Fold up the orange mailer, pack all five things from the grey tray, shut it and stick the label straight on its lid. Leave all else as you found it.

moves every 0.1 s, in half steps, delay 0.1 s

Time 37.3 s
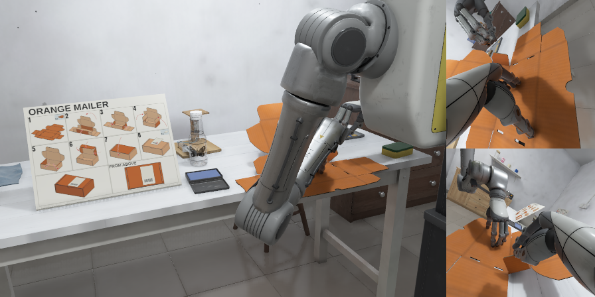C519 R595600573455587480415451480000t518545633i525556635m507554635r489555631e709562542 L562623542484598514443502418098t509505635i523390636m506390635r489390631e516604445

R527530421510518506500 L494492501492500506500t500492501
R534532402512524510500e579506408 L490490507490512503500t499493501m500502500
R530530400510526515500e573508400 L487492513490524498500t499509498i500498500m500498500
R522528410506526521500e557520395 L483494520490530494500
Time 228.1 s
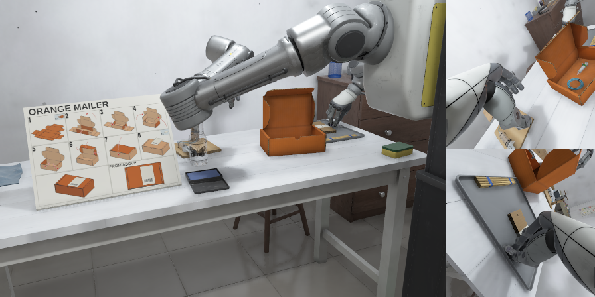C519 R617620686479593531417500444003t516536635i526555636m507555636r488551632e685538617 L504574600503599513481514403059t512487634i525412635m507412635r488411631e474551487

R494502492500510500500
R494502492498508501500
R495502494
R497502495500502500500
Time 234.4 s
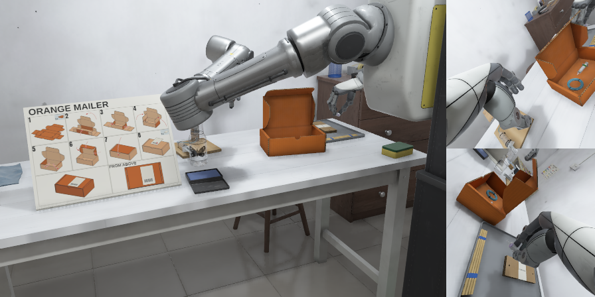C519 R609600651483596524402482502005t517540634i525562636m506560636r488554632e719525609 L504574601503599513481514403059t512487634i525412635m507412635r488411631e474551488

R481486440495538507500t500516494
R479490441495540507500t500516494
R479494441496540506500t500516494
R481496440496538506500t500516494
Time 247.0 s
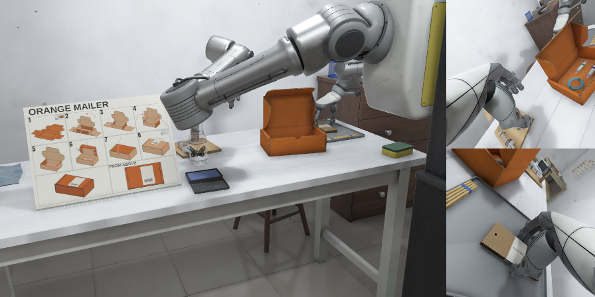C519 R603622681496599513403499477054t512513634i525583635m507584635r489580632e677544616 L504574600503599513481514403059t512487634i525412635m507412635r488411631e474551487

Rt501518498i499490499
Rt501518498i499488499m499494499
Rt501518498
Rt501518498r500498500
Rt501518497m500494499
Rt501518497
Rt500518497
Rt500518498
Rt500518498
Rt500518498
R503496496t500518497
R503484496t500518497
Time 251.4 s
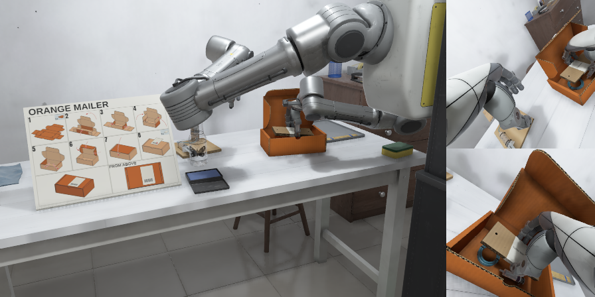C519 R559609618500598519485482597051t513515634i525582636m507583636r489578631e648587579 L504574601502599513481513403059t512487634i525412635m507412635r488411631e474551488

R496526497478502478500t497518497
R498524496489500488500t497518497
R504522498t497518497
Rt497518497
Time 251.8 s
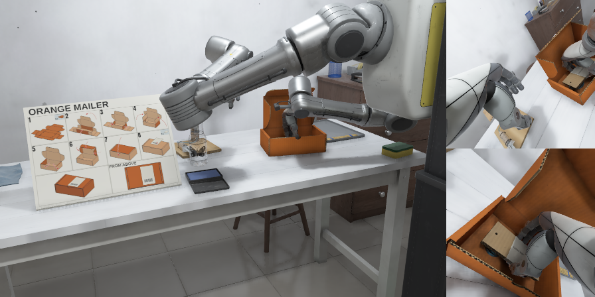C519 R558617617514599502485500599051t513515634i525582636m507583636r489578631e642585578 L503574600503599513481514403059t512487634i525412635m507412635r488411631e474551488

Rt496518497
R502498499t496518497
Rt496518497m500494498
Rt498511499i500493499m500496499
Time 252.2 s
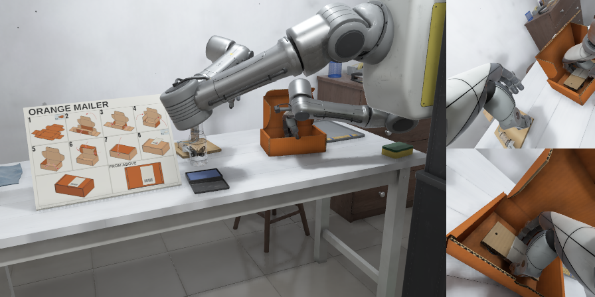C519 R558618617514599502485500599051t513515634i525582636m507583636r489578631e642585578 L504574600503599513481514403059t512487634i525412635m507412635r488411631e474551488

Rt500502500i500499500m500499500
Rt500499500i500501500m500501500r500501500
hold
Ri500501500m500501500r500502500
Rt500499500i500501500m500501500r500502500
Rt499496500i500504500m500504500r500505500
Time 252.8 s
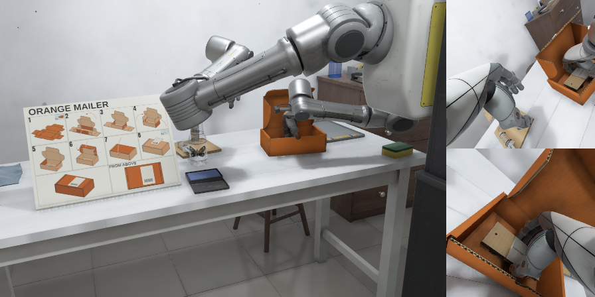C519 R558618617513599502485500599055t512513634i525584636m507584636r489579631e642585578 L504574600503599513481514403059t512487634i525412635m507412635r488411631e474551488

Rt499494500i500508500m500507500r500510500
Rt499497500i500506500r500511500
hold
Rt500501500
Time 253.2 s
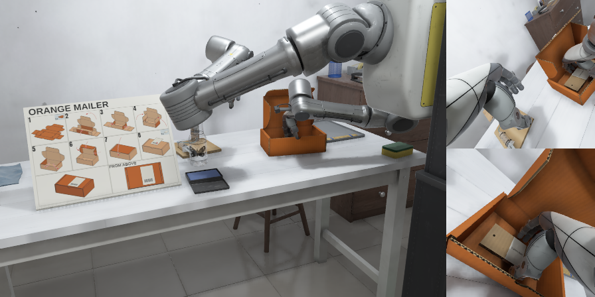C519 R558618617513599502485500599066t512509634i525591636m507591636r489590631e642585578 L504574600503599513481514403059t512487634i525412635m507412635r488411631e474551488

hold
Rt500501500
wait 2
R504476500507500510500t500503500i500498500m500497500r500497500
R505454502517500521500t501506500i500495500m500494500r500494500
R506450499525498523500t501509500i500491500m500491500r500491500
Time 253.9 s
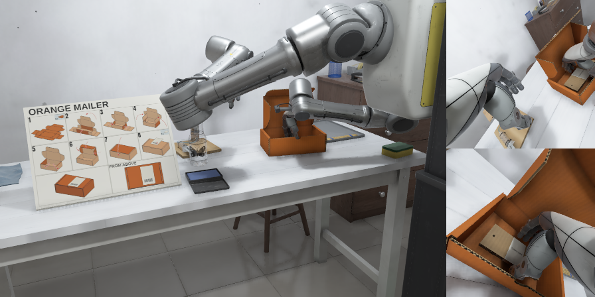C519 R558616617511599504485497599064t512510634i525591636m507591636r489591631e643586578 L504574600503599513481514403059t512487634i525412635m507412635r488411631e474551488

R507454492528498520500t502510500i500490500m500489500r500490500e530506507
R508444476529498512500t502510500i500489500m500494500r500494500e517502507
R511430459524498508500t500503500i500495500m500495500r500495500e504500503
R527436442513496503500t500503500i500496500m500497500r500496500e507506496
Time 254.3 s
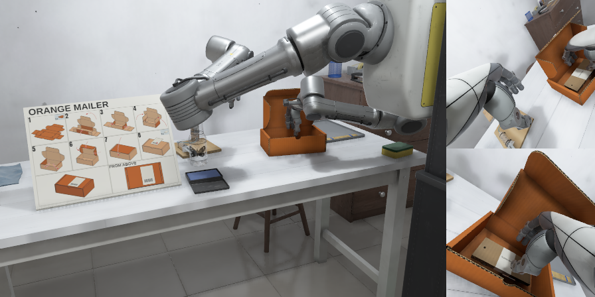C519 R559605616497597524485476596041t514522634i525579636m507579636r489580631e649587579 L504574600503599513481514403059t512487634i525412635m507412635r488411631e474551488

R548452435500492500500t500501500m500499500e523512493
R576472451495486498500t500507499i500495499m500498499e560516499
R597488471494480496500t500501500i500500499m500499500e595514506
R608498488494476496500t500501500i500501500e619508509
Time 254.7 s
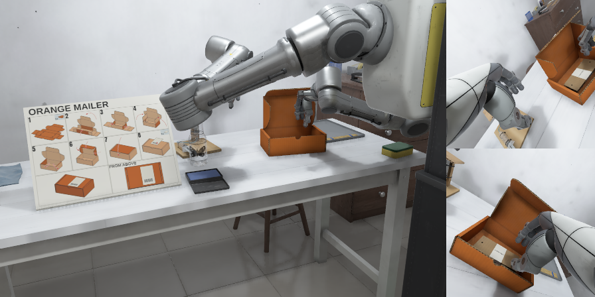C519 R571594604493596527478472594032t515527634i525573635m507576635r489576631e662591579 L504574600503599513481514403059t512487634i525412635m507412635r488411631e474551488

R607500500494476496500t500499500e626500510
R598502525494482496500e619488514
R584504552491488496500e605476517
R567508576487496496500e581468522
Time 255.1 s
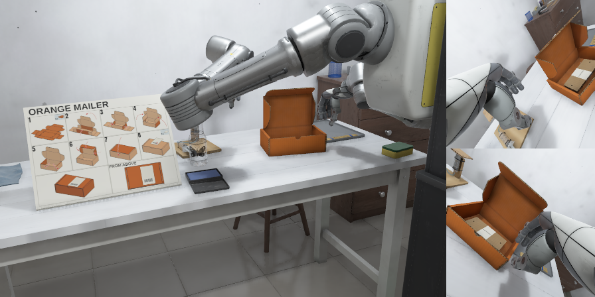C519 R592595606492597521463477590033t515526634i525575636m507576636r489576631e687588581 L504574600503599513481514403059t512487634i525412635m507412635r488411631e474551488

R554510589487500496500e560464526
R549512592488502495500e547464526
R547516593488504495500e541466524
R546524591488504495500e535468520
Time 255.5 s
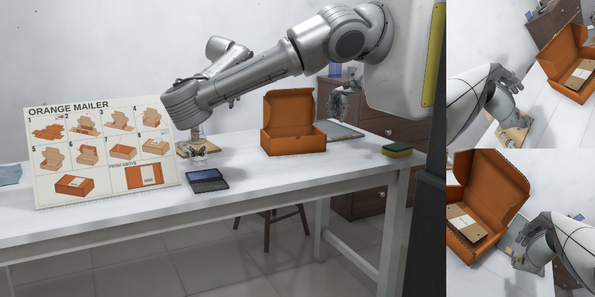C519 R603598625496599511462488592033t515526634i525575636m507576636r489576631e699581586 L504574600503599513481514403059t512487634i525412635m507412635r488411631e474551487

R546530591488504495500e531470518
R545534589489504496500
R542532584489502496500
R528518551495502498500
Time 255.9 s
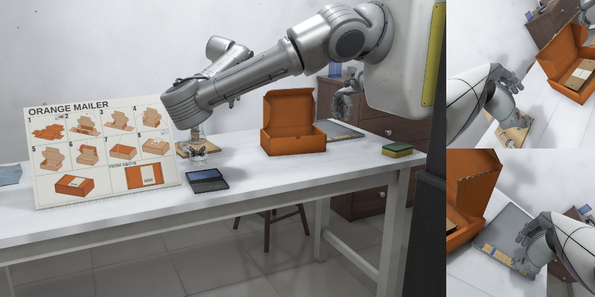C519 R613605644500600501464499593033t515526634i525575636m507576636r489576631e704575590 L504574600502599513481514403059t512487634i525412635m507412635r488411631e474551487

R511504517
hold
hold
hold
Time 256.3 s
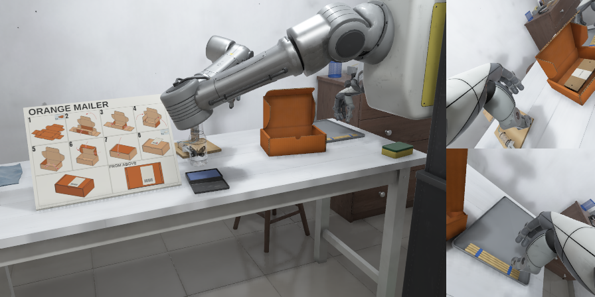C519 R615606648500600500465500594033t515526634i525575636m507576636r489576631e705574590 L504574600502599513481514403059t512487634i525412635m507412635r488411631e474551487

R502500499
R502500499
R501500497
R501500497
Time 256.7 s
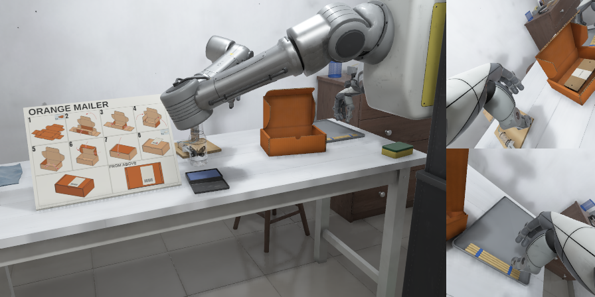C519 R615606648500600500465500594033t515526634i525575636m507576636r489576631e704575590 L504574600503599513481513403059t512487634i525412635m507412635r488411631e474551487

hold
hold
R492522484
R482546469
R483558466
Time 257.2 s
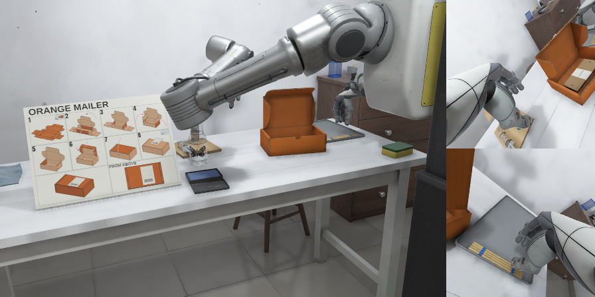C519 R613611645500600500465500594033t515526634i525575636m507576636r489576631e703578588 L504574600502599513481513403059t512487634i525412635m507412635r488411631e474551487

R487558475
R493544486
R496524497
R498508505e495498507
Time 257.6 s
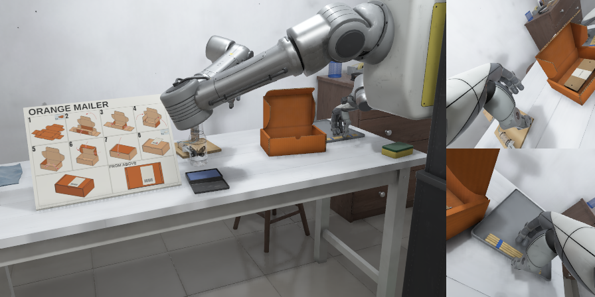C519 R611621642500600500465500594033t515526634i525575636m507576636r489576631e701582584 L504574600502599513481513403059t512487634i525412635m507412635r488411631e474551487

R498500510e495494512
R497500513e491494509
R497502513
R497504513t500500501
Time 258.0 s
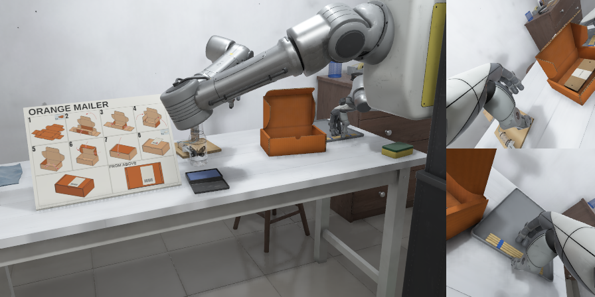C519 R610621645500600500465500594034t514526634i525575636m507576636r489576631e700581586 L504574600502599513481514403059t512487634i525412635m507412635r488411631e474551487

R497506513
R497506513
R498504510t500501500
hold
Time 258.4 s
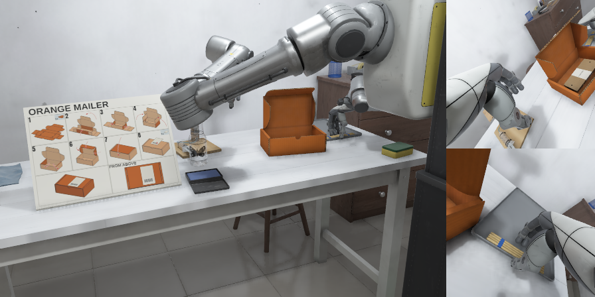C519 R609622647500600500465500594034t514524635i525574635m507575635r489576631e699581587 L504574600502599513481514403059t512487634i525412635m507412635r488411631e474551487

Ri500502500
R502504499t500502499
Rt501503499
R504500500m500502500
R521480507505502502500i500502500
R540460518511502504500
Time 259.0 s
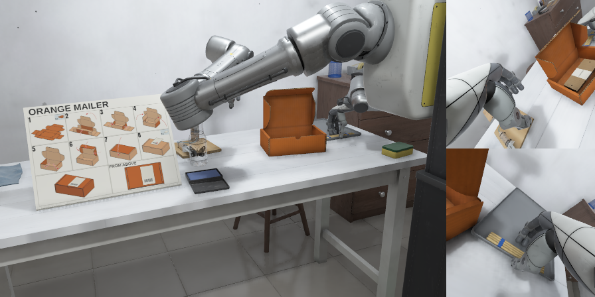C519 R609622648500600501465499594034t514525634i525576635m507576635r489576631e699581587 L504574600503599513481514403059t512487634i525412635m507412635r488411631e474551487

R559462528517500507500
R568478537520500508500t500499500i500499500m500499500
R570498541517500507500e559488479
R565512541513500504500e547488483
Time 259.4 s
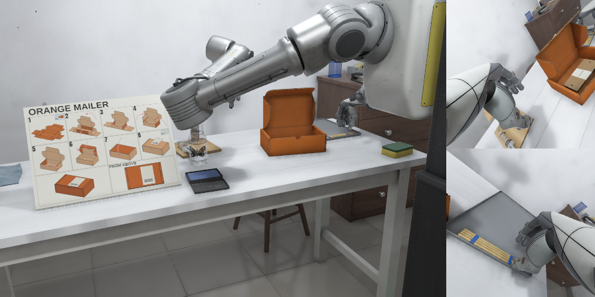C519 R623616657495599514466485593033t515526634i525576635m507576635r489576631e712578583 L504574600503599513481514403059t512487634i525412635m507412635r488411631e474551487

R542524526508500503500
R515530508
R495518498
R485506496
